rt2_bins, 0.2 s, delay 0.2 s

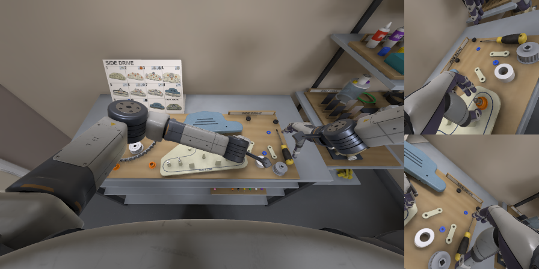R 448 -360 162, 0 0 -100, 100 0 0, 96, tips 15 -12 123, 21 106 124, 4 106 125, -13 107 122, -28 104 102. L 437 -170 82, 1 -1 -100, -86 50 -1, 36, tips 15 -21 124, 24 -72 126, 6 -72 126, -10 -40 64, -21 -39 59. Base. Head 0 54. Camera 123 0 675, 58 0 -81, 0 -100 0

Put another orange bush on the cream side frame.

0 128 128 128 128 128 128 0 128 128 128 128 128 128 128 128 128 128 128 128 128 128 128 126 163 136 128 129 133 160 128 128 128 128 128 128 128 128 128 128 128 128 128 128 128 128 128 128 128 128
